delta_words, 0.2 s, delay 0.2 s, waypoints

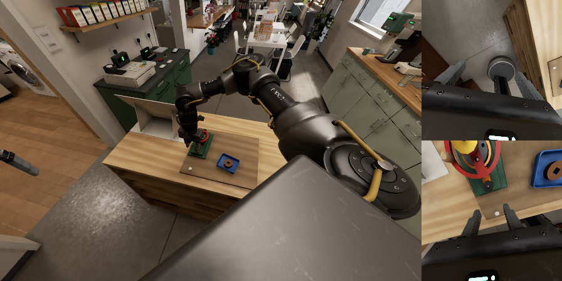R -92 576 451, 0 100 0, 94 0 -35, 50. L -542 351 154, 0 100 0, 82 0 57, 110. Head -35 49. Camera 711, 0 76 65, 100 0 0

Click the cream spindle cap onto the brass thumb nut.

R left 20 down 50 near 60 ccw 2 L near 1 ccw 1
